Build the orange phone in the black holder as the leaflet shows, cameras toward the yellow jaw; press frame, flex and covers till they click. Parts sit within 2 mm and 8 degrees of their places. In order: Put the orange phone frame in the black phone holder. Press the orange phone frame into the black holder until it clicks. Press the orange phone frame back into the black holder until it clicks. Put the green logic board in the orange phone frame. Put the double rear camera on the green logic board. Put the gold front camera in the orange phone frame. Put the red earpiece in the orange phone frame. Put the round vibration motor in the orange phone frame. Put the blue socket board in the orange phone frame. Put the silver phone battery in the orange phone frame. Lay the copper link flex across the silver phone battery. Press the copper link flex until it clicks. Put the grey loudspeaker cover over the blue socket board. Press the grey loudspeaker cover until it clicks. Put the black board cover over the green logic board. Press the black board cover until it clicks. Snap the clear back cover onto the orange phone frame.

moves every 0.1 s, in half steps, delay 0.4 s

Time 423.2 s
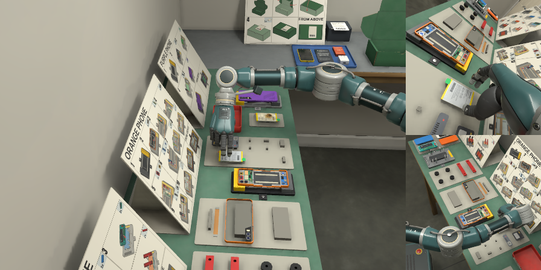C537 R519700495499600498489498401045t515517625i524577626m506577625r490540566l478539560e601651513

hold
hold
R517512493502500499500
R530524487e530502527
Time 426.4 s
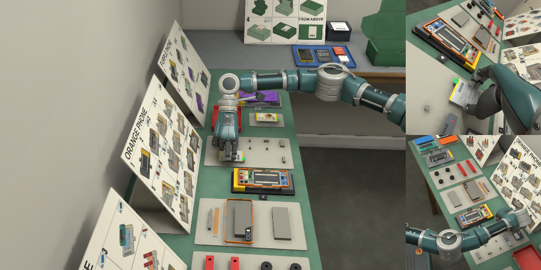C537 R522706495498600499490499400037t514520624i524571625m506574625r490540563l479539557e602652515

R502498499r500501497l500501498
R502488499
R508474490
R521458473r499501499l500501499
R537462453
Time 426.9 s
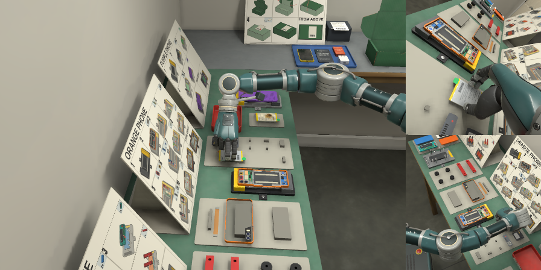C537 R522706495498600500490499400037t514520625i524571625m506574625r491540559l479539554e602652515

R554478434
R562492420r500501499l500501499e547486533
R569496413
R569498413
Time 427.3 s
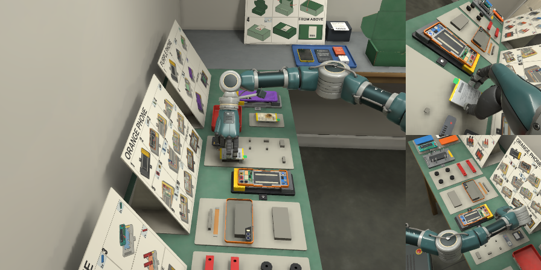C537 R524702493499600500490500400037t514520625i524571625m507574626r491541557l479540552e605650516

R566500419
R552504435e520494511
R538512450
R524512470499500498500
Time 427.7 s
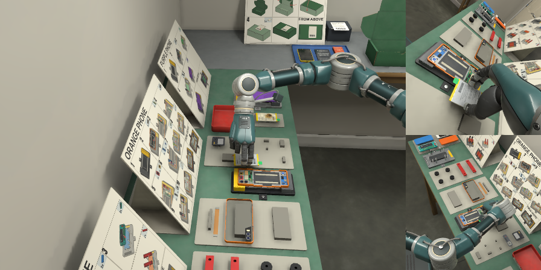C537 R536699479498600500491500400037t514520625i524571625m507574626r490542556l478542551e614647523

R511508484
hold
hold
hold
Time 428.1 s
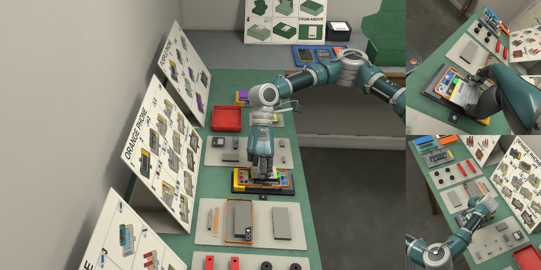C537 R547700465498600500491500400037t514520625i524571625m507574626r490542556l478542551e619646526

hold
R501502497500504500500
R500506496500510500500
R501506495
R502502496500504500500
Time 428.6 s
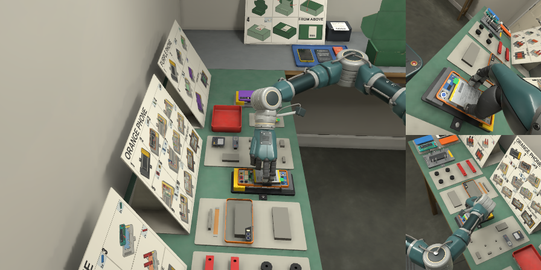C537 R548701464499600499491499400037t514520625i524571625m507574626r490542556l478542551e619646526

R501500497
hold
hold
hold
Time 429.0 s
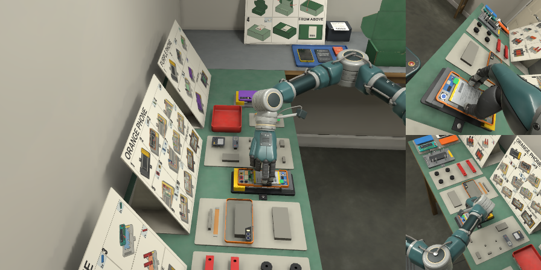C537 R548702463499600499486499401037t514520625i524571625m507574626r490542556l478542551e620647527

hold
hold
R501502497
R501504497
R501506497
R501506497
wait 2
Rt502515497i499494499m499493498r500501501l500500501
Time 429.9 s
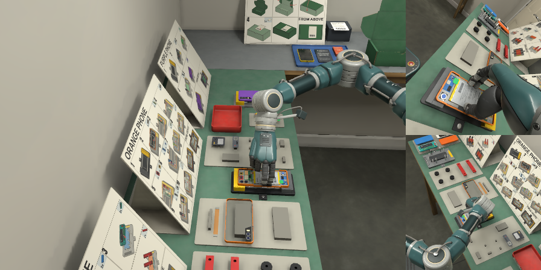C537 R548703463499600499486499401037t514520625i524571625m507574626r490542556l478542551e620647527

R501502497t502508499i499498500m500497499r500499504l501498502
Rt501500500i499504500m500501500r500498508l500499504
R501500497t501497500i500506500m500503500r500499505l500498505
R501496497t501497500i500507500r500499503l500499504
R501490497t501497500r500500502l500500502
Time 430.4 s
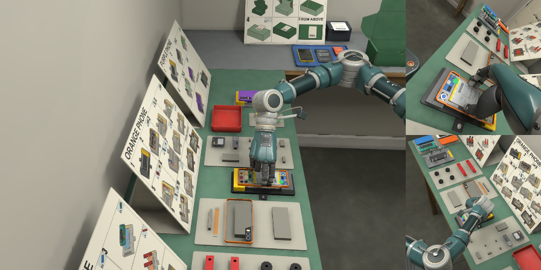C537 R548703463499600499486499401037t514520625i524570625m506574625r490542556l478542551e620647527

R495482499i500501500l500500502
R487478501r500500502
R488484500r500500502
Rl501500501
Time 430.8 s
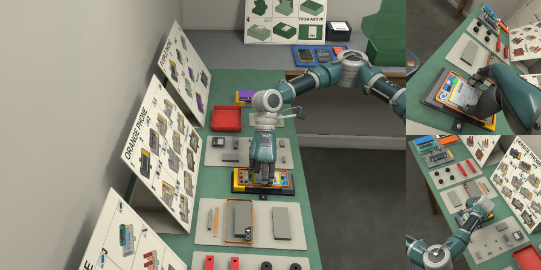C537 R548702463499600499486499401043t515518625i524576625m506576625r490541563l478539557e620647526

Rl501500501
hold
hold
Ri500501500m500499500
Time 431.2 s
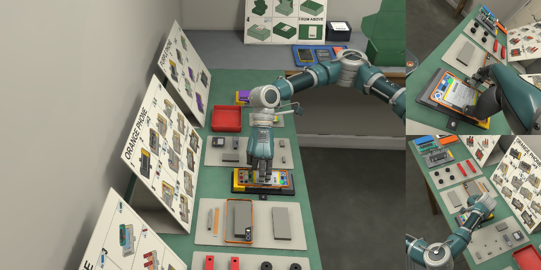C537 R546699463499600499486499401045t515517625i524577625m506576625r490540565l478540558e618646526

Rt499493501i498508502m499490495
Rt499483501i495519501m498475479
Rt500475499i494522499m499469459
Rt501477498i494520497m501480461
Ri496512497m501491473
Rm501499488
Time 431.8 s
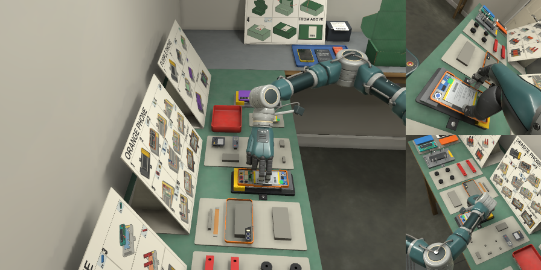C537 R546699463499600499486499401048t515514625i523582627m506571623r490540566l479539559e618646526

Rm500499494
Ri499502499m500500496
hold
hold
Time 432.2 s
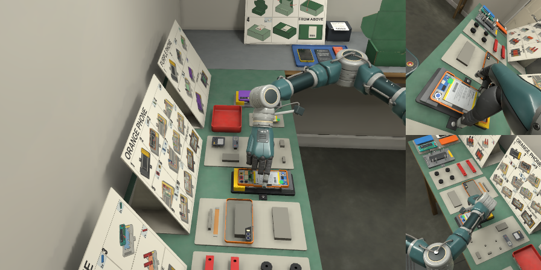C537 R546699464499600499486499401071t515489623i516605624m506544580r490540566l479539559e618646526

Ri500503499
hold
Rt499505501i500499500
R497498495t499511501i500492501
R490498492t500515501i500488501
R481498488500502500500t500513497i500491499
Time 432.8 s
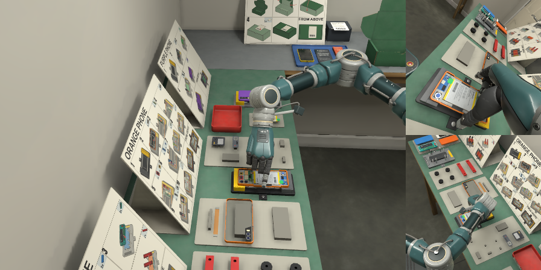C537 R546699464499600499486499401071t516488623i515603625m506544574r490540566l479539559e618646526

R475500485t500511492
R471500482502504499500t501513483i500494491
R468500482i500490484e473494481
R468498482t501511490i501489484
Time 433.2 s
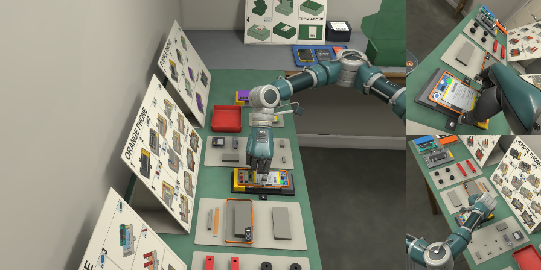C537 R545699463499600499486499401056t515498624i515595627m506544574r490540566l479539559e617646525

R468498482501502502500t500511496i501490489
R468500482501504502500t501510498i502490496
R468500482503504501500t501511499i501490499
R468498482t500503500i500497500
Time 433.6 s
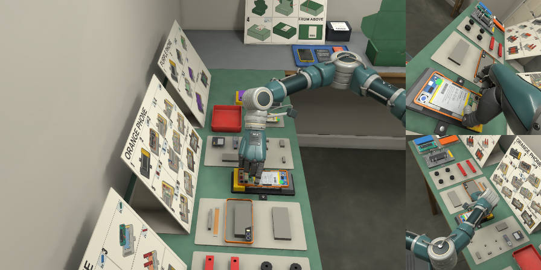C537 R539699460500600500484500401034t517514610i515583618m506544574r490540566l479539559e612646522

R467498480502502499500t499498499i500499499m500500499r500500499
R467498480500504500500t499493500i500497500m501500500r500500501
R467500480501504502500t500499500
R468500482501504502500t501502501i501496501r500500501
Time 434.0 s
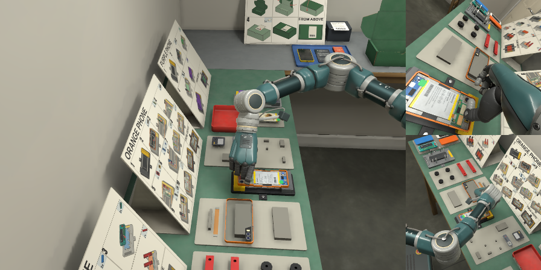C537 R533699457499600500482500402016t517526606i517570607m506544574r490540566l479539559e606645518

R468498482t501504500i500497500e471496471
R468498482502502499500t500504500m499500500
R467498483503504501500t500504500
R468500482t500500499i500499500
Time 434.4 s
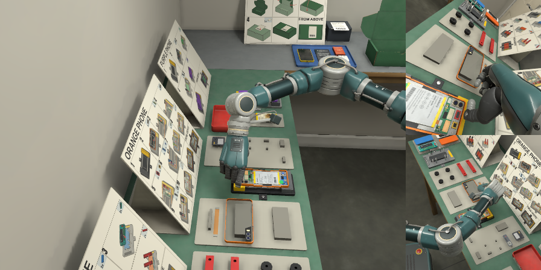C537 R526699453500600501480501402017t516523606i517567607m507544574r490540566l479539559e601646512

R468500482t501502499i501495499m500500498r500500498l500500499
R467500480500502500500t500501500i500499500m501500500r499500500l500500501
R468500482502504499500t500502500i500498499m501500500r500500499l500499500
R471498482t500501501i500502501m500500501r500500501l500500501
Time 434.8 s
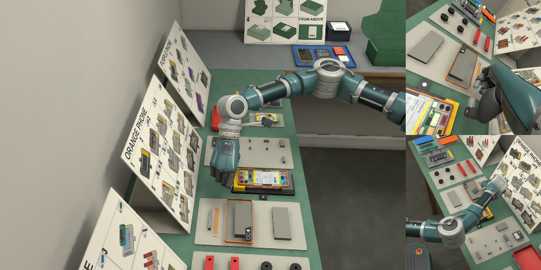C537 R519699450500600502478502402011t517528606i518564608m506543574r490540566l479540559e595645506

R474498483501502502500
R477522485501502502500
R484554489e488528479
R493558492
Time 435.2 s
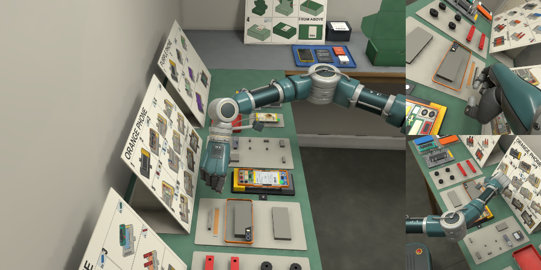C537 R512699447501600502476502403008t517530606i518562607m507543574r490540566l479539559e590646500

R498530497
hold
hold
hold
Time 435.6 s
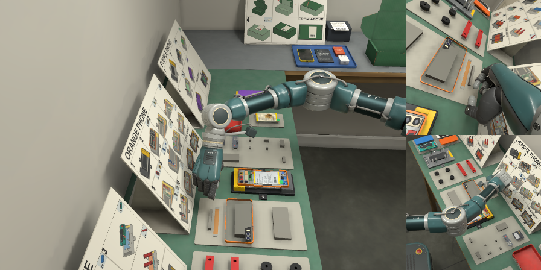C537 R507704444501600503475503403008t518531607i518563608m506543574r490540566l479539560e586649495

hold
R514510492
R525522487
R523528489
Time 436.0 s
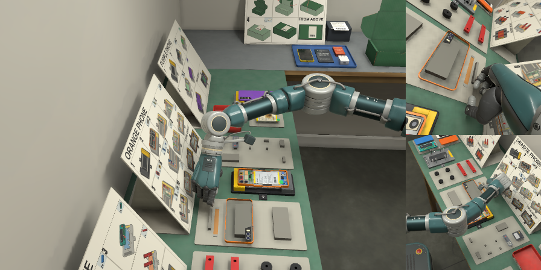C537 R507708444500600503475503403008t518531607i518563608m506543574r490540566l479539560e586651494

R511522496
R502512503
R502504511
R501502518i499500500
R502502520
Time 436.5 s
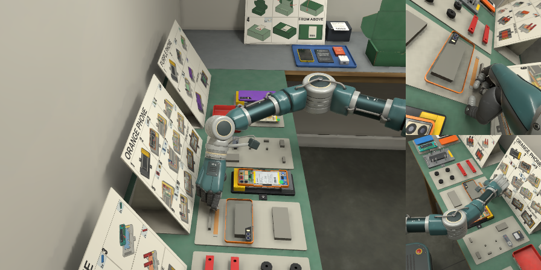C537 R510711443500600503475503403008t518531607i518563608m506543574r490540566l479539560e588652497

R501502521i499500500
R498500520
R496500521
R493500520
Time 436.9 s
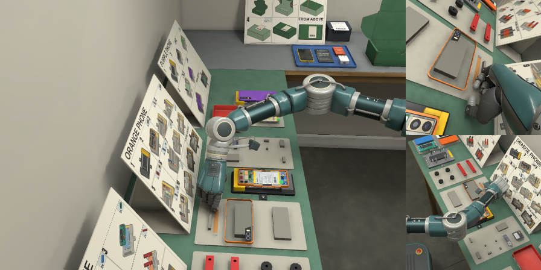C537 R510713444500600503475503403008t518531607i518563608m506543574r490540566l479539560e588653498

R492500518e495498496
R491500517
hold
R499500503
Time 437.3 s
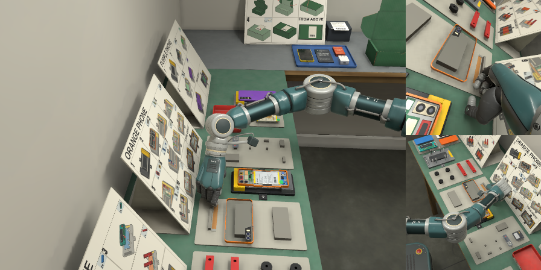C537 R510713449500600503475503403008t518531607i518563608m506543574r490540566l479539560e589654499

R502490499
R502480499501502502500
R501472497501512502500
R501474497501524502500
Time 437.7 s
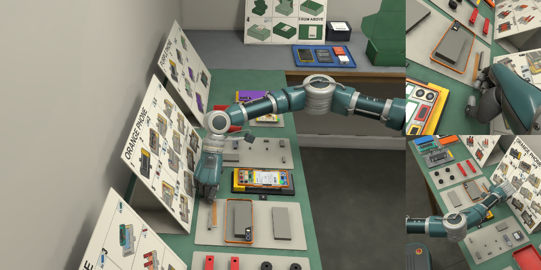C537 R508713453500600503475503403008t518531607i518563608m506543574r490540566l479539560e588654498

R502484496501538502500
R502492496502550503500e523466528
R502496496502558503500e523454523
R502496496502562503500
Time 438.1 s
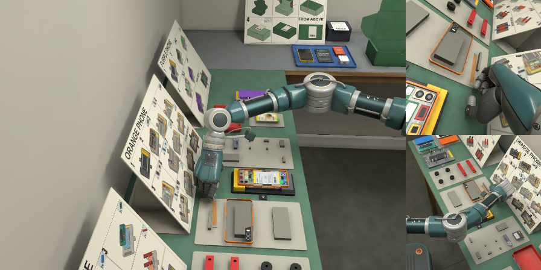C537 R508710453500600503472503404008t518531607i518564608m506543574r490540566l479539560e589652499

R502496496502564503500
R501496497503564505500e507424484
R501496497501564506500e503424473
R502496496500564504500e499446475
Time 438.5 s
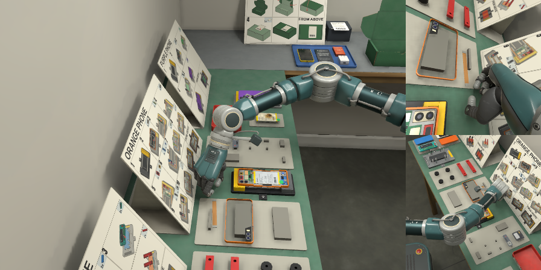C537 R508708453499600504443503418008t518531607i518564608m506543574r490540566l479539560e594645504

R502498496500560504500e495478484
R501498497500554504500e492498491
R500498496500542504500
R501498495501530502500
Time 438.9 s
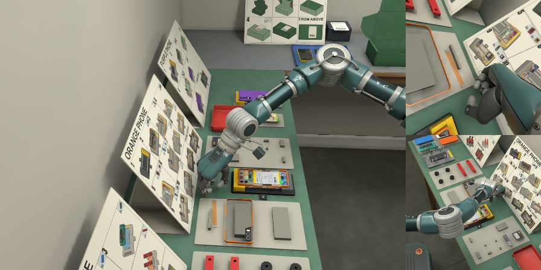C537 R508707452499600505414502449008t518531607i518564608m506543574r490540566l479539560e596630503

R501496497501516502500
hold
R502500499
hold
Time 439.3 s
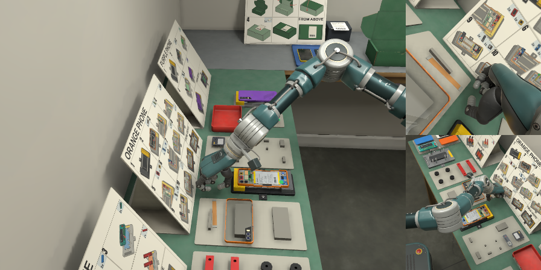C537 R508707452499600505401499483008t518531607i518564608m506543574r490540566l479539560e595627500

hold
R510500497498488497500
R517502497493478492500
R520502498490474492500
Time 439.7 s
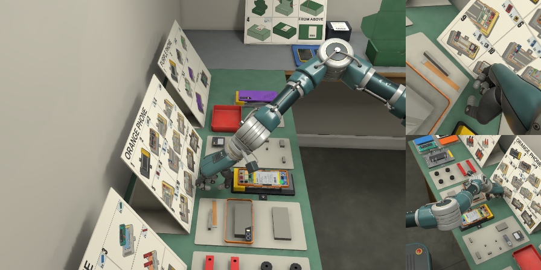C537 R508707452498600505400499490008t518531607i518564608m506543574r490540566l479539560e595626499

R515502498491478493500
R510502497495486496500
hold
hold
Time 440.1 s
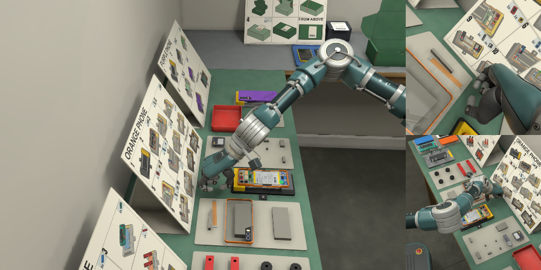C537 R510707452501600503402502481008t518531607i518564608m506543574r490540566l479539560e596627501

hold
R504512484
R505524469
R504528472
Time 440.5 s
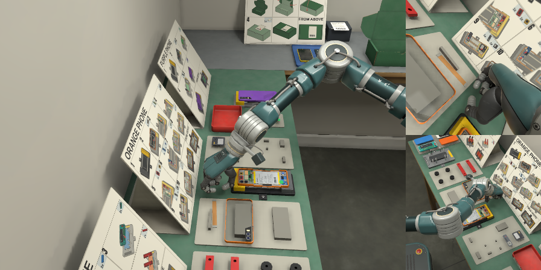C537 R512708451503600500404503473008t518531607i518564608m506543574r490540566l479539560e597630504

R502522487
R498514504
R496504509
R496500509
hold
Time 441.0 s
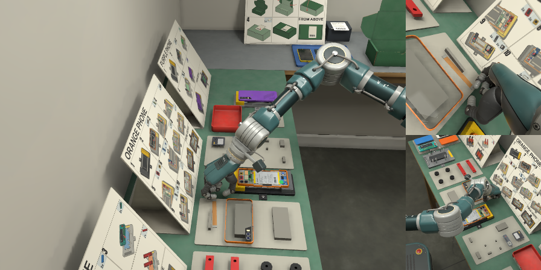C537 R512711448503600500404503473008t518531607i518564608m506543574r490540566l479539560e595631502

R501490497
R501480497i500501501e501486495
R497472499503506501500e501478490
R495472503505514504500
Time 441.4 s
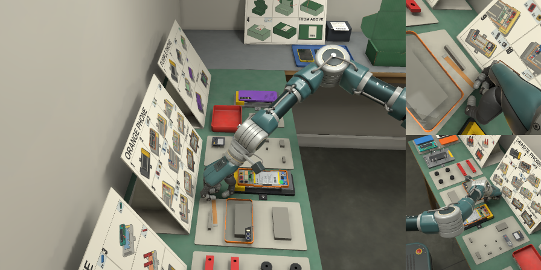C537 R512713449503600500404503473008t518531607i518563607m506543574r490540566l479539560e595633503

R490480506508522505500
R487488510509528507500
R488494507506524506500
R493496504503518505500
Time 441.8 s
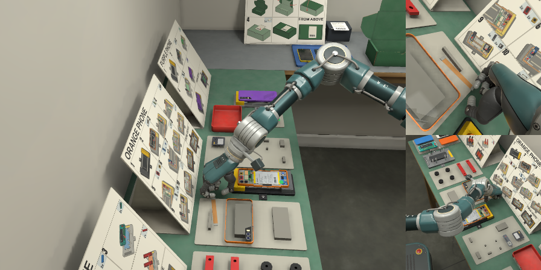C537 R511710449503600500403503474008t518531607i518564608m506543574r490540566l479539560e595630502

R498498501
R500498500503504501500
R501498497
hold
